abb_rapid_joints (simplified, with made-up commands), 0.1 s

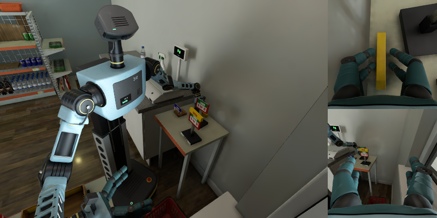R joints 5 38 31 94 122 -97 23, 430 -333 394, 29 95 -7, 96 -29 5, 112, tips 19 -66 131, 19 66 131, -19 66 131, -19 -66 131. L joints -4 43 42 44 72 -72 -9, 337 642 31, 55 -22 -81, -46 -88 -8, 30, tips 19 23 131, 19 -23 131, -19 -23 131, -19 23 131. Torso joints 810. Base. Camera 606 -491 865, -40 69 -60, 84 54 5
T_ROB_R: MoveAbsJ [4.6,38.3,31.1,94.5,122.3,-97.4,23.4], v10, fine, tool0;
T_ROB_R: g_MoveTo 111.7;
T_ROB_R: Set_thumb [18.6,-65.8,131.2];
T_ROB_R: Set_index [18.6,65.7,131.2];
T_ROB_R: Set_middle [-18.6,65.7,131.2];
T_ROB_R: Set_ring [-18.6,-65.7,131.2];
T_ROB_L: MoveAbsJ [-3.9,42.5,41.7,44.1,72.2,-72.5,-8.6], v10, fine, tool0;
T_ROB_L: g_MoveTo 29.9;
T_ROB_L: Set_thumb [18.6,23.2,131.5];
T_ROB_L: Set_index [18.6,-22.9,131.3];
T_ROB_L: Set_middle [-18.6,-22.8,131.0];
T_ROB_L: Set_ring [-18.6,22.9,130.9];
Set_torso [810.0];
Set_base [0.0,0.0,0.0];

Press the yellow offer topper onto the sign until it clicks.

T_ROB_L: MoveAbsJ [-3.7,42.5,41.6,43.9,72.1,-72.3,-8.8], v10, fine, tool0;
T_ROB_L: Set_index [18.6,-22.6,131.4];
T_ROB_L: Set_middle [-18.6,-22.8,131.6];
T_ROB_L: Set_ring [-18.6,22.8,131.5];
